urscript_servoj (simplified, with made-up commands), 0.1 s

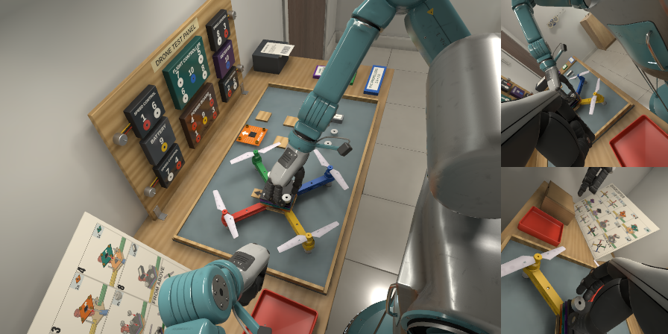R joints 153 21 -146 125 92 -7 30, 453 -60 103, 0 -1 -100, 45 89 -1, 30, tips 15 24 124, 24 69 125, 7 69 125. L joints 136 71 -107 128 124 -61 -33, 396 195 182, 0 0 -100, -8 100 0, 0, tips 21 -44 80, 17 -47 124, 6 -43 74. Torso joints 170. Base. Camera 234 378 778, 38 -54 -75, -88 -47 -11
right: servoj([2.6687, 0.3750, -2.5479, 2.1904, 1.6080, -0.1291, 0.5268])
right: rq_move(177)
right: set_thumb([0.015, 0.024, 0.124])
right: set_index([0.024, 0.069, 0.125])
right: set_middle([0.007, 0.069, 0.125])
left: servoj([2.3673, 1.2332, -1.8650, 2.2378, 2.1683, -1.0684, -0.5771])
left: rq_move(255)
left: set_thumb([0.021, -0.044, 0.080])
left: set_index([0.017, -0.047, 0.124])
left: set_middle([0.006, -0.043, 0.074])
set_torso([0.170])
set_base([0.000, 0.000, 0.0000])

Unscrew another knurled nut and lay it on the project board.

right: servoj([2.6113, 0.4505, -2.4605, 2.2237, 1.2792, -0.2637, 0.8808])
right: rq_move(176)
right: set_thumb([0.015, 0.025, 0.124])
left: set_thumb([0.022, -0.044, 0.080])
left: set_index([0.017, -0.048, 0.125])
